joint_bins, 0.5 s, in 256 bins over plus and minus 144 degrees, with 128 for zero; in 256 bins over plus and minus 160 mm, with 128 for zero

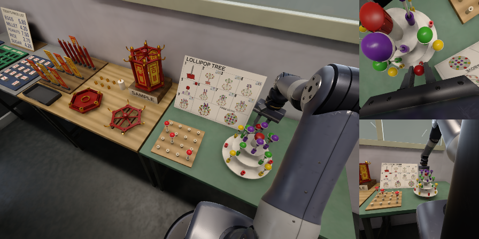R joints -3 51 69 4 74 -163, 549 44 139, -24 6 -97, 26 96 -1, 25. Torso joints 539. Base. Camera 9 185 757, 55 26 -80, 42 -91 0

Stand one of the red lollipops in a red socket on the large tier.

128 129 128 128 127 128 96 128 128 128 128
